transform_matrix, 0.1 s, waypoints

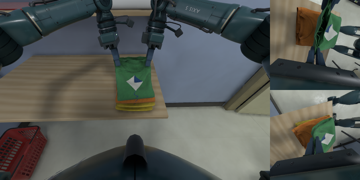R 520 -56 958, -17 16 -97, -98 -2 17, 7. L 522 75 958, -16 -18 -97, -99 -1 16, 7. Base. Head 0 45. Camera 111 0 1198, 71 0 -71, 0 -100 0
right matrix: -0.004 -0.985 -0.174 0.520 -0.986 -0.025 0.163 -0.056 -0.165 0.172 -0.971 0.958; gripper: 0.007
left matrix: 0.043 -0.987 -0.157 0.522 -0.983 -0.014 -0.182 0.075 0.177 0.162 -0.971 0.958; gripper: 0.007
base: 0.000 0.000 0.000
head: 0.000 0.786

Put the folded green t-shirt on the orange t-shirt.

right matrix: 0.000 -0.990 -0.140 0.531 -0.985 -0.024 0.171 -0.056 -0.172 0.138 -0.975 0.934; gripper: 0.005
left matrix: 0.041 -0.989 -0.143 0.533 -0.983 -0.014 -0.182 0.074 0.178 0.148 -0.973 0.940; gripper: 0.005
base: 0.000 0.001 0.000
head: 0.001 0.781
